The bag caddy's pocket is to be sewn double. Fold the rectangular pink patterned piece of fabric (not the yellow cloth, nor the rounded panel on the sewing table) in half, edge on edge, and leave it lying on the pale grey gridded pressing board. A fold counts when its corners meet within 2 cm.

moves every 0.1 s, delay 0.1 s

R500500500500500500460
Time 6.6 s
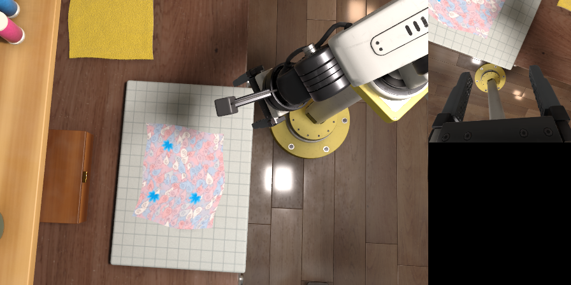C584 R516666284460592501459482590068

R499504499502502500460
R498511497506505499464
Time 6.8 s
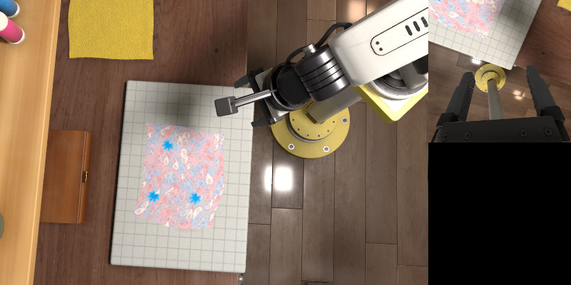C584 R516666284460592502460481590040

R497518493509506499500
R496522489511506501500
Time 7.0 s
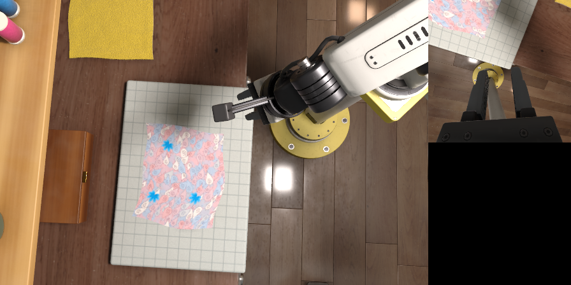C584 R515669283461592508463477590026

R495525486512505504500
R495525486511505507500
